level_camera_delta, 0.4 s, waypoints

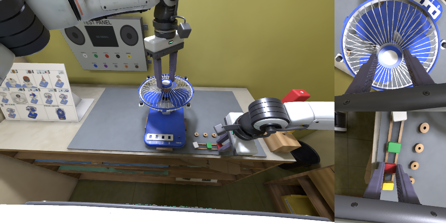R 227 451 199, 1 99 15, 4 -15 99, 24. L -6 269 396, 0 100 2, -73 1 -68, 58. Camera 490, 0 76 65, 100 0 0

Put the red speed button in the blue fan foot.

R477462504500500500476 L481465498500499500501
